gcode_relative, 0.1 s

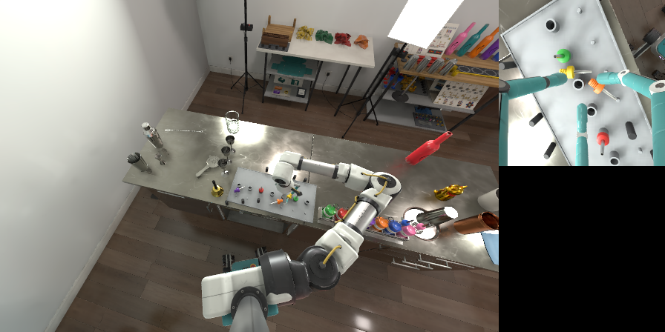R 383 -290 152, 1 -24 -97, -15 96 -24, 46, tips 0 -29 199, 25 15 199, -25 15 199. Base. Camera 40 -22 1149, 49 -8 -87, -17 -98 0

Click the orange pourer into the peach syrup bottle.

G91 G1 X2.9 Y5.0 Z-16.6 A-0.4 B-0.2 C-0.4 S45.5
